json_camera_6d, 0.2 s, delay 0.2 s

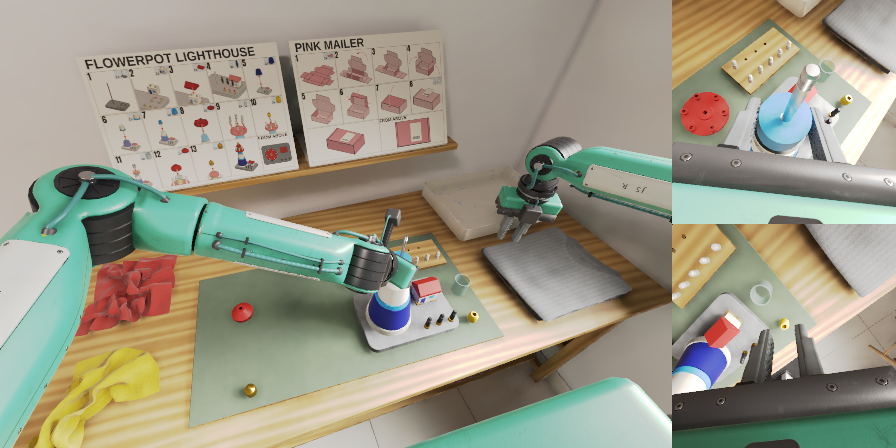R 416 26 710, 0 72 69, 96 18 -19, 23. L 145 86 662, 48 9 87, 76 45 -47, 49. Base. Head -15 44. Camera 1552, 0 -72 -69
{"right": {"position": [0.416, 0.026, 0.710], "rotation": [0.264, -0.667, 0.697, 0.965, 0.182, -0.190], "gripper": 0.023}, "left": {"position": [0.145, 0.086, 0.662], "rotation": [0.432, -0.890, -0.146, 0.763, 0.447, -0.466], "gripper": 0.049}, "base": [0.000, 0.000, 0.000], "head": [-0.259, 0.763]}

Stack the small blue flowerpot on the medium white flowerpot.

{"right": {"position": [0.416, 0.025, 0.710], "rotation": [0.263, -0.668, 0.696, 0.965, 0.182, -0.190], "gripper": 0.023}, "left": {"position": [0.145, 0.103, 0.678], "rotation": [0.432, -0.890, -0.146, 0.763, 0.447, -0.466], "gripper": 0.039}, "base": [0.000, 0.000, 0.000], "head": [-0.258, 0.763]}
